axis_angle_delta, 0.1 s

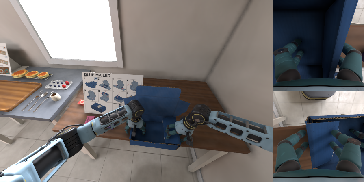R 404 -187 851, 1 24 -97, 5 97 24, 63, tips 19 -39 131, 19 40 131, -19 40 131, -19 -37 131. L 450 34 797, 0 1 -100, 5 100 1, 84, tips 19 50 131, 19 -50 131, -19 -50 131, -19 50 131. Base. Head 4 42. Camera 133 6 1420, 74 5 -67, 7 -100 0

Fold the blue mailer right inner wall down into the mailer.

right position: 0.1 0.0 -1.1; rotation: -1.00 0.07 0.00 4.0; gripper: 0.7; thumb: 0.0 2.4 -0.5; index: 0.0 -3.6 -0.9; middle: 0.0 -3.6 -0.9; ring: 0.0 3.3 -0.9
left position: 0.0 0.1 -0.9; rotation: 0.99 -0.07 0.09 2.3; gripper: 8.5; thumb: 0.0 0.0 0.0; index: 0.0 0.0 0.1; middle: 0.0 0.3 0.1; ring: 0.0 0.0 0.0
base: 0.0 0.0 0.0
